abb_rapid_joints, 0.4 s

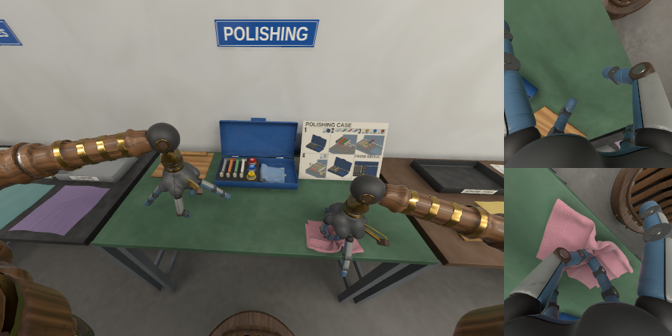R joints 76 82 -99 141 77 -91 -21, 440 -300 868, 1 0 -100, 7 100 0, 0, tips 0 -8 178, 120 0 175, -1 12 177, -121 0 175. L joints 64 93 -86 133 95 -91 77, 502 257 977, 0 0 -100, -99 -14 0, 78, tips 0 49 179, 146 0 157, 0 -49 178, -146 0 158. Torso joints 247. Base. Camera 119 3 1499, 75 3 -66, 4 -100 0
T_ROB_R: MoveAbsJ [75.9,81.7,-98.8,141.0,77.4,-90.7,-20.6], vmax, fine, tool0;
T_ROB_R: g_MoveTo 0.5;
T_ROB_R: Set_thumb [0.0,-8.4,177.6];
T_ROB_R: Set_index [120.4,0.0,175.2];
T_ROB_R: Set_middle [-0.6,11.6,177.3];
T_ROB_R: Set_ring [-120.6,0.0,175.3];
T_ROB_L: MoveAbsJ [64.5,92.6,-85.7,132.9,94.7,-91.3,76.9], vmax, fine, tool0;
T_ROB_L: g_MoveTo 78.3;
T_ROB_L: Set_thumb [0.0,48.9,178.8];
T_ROB_L: Set_index [145.9,0.3,157.5];
T_ROB_L: Set_middle [0.1,-49.0,178.5];
T_ROB_L: Set_ring [-146.0,-0.2,157.6];
Set_torso [246.7];
Set_base [0.0,0.0,0.0];

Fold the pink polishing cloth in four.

T_ROB_R: MoveAbsJ [75.3,83.7,-93.8,141.2,83.1,-92.4,-20.7], vmax, fine, tool0;
T_ROB_R: g_MoveTo 0.0;
T_ROB_R: Set_thumb [0.0,9.7,165.4];
T_ROB_R: Set_index [115.5,0.0,176.9];
T_ROB_R: Set_middle [0.4,-15.2,159.3];
T_ROB_R: Set_ring [-118.6,0.0,176.3];
T_ROB_L: g_MoveTo 78.5;
T_ROB_L: Set_thumb [0.0,49.1,178.8];
T_ROB_L: Set_index [145.2,0.3,158.0];
T_ROB_L: Set_middle [0.1,-49.1,178.4];
T_ROB_L: Set_ring [-145.7,-0.3,158.1];
